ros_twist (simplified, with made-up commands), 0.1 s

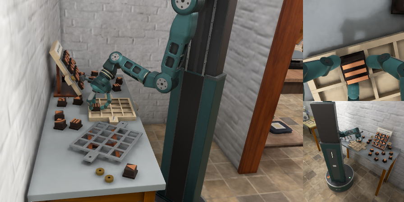R 219 -349 45, 8 -22 -97, -99 -10 -6, 43, tips 0 -31 152, 26 15 152, -25 15 151. Base. Camera 1059 562 637, -75 -52 -41, -60 79 9

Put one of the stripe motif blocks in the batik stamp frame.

twist: {linear: {x: 0.008, y: -0.023, z: 0.063}, angular: {x: 0.00, y: 0.00, z: 0.09}}
gripper: {position: 0.057}
thumb: {thumb_x: 0.000, thumb_y: -0.027, thumb_z: 0.010}
index: {index_x: 0.025, index_y: 0.013, index_z: 0.010}
middle: {middle_x: -0.026, middle_y: 0.013, middle_z: 0.010}
cmd_vel: {linear: {x: 0.000, y: 0.000}, angular: {z: 0.00}}
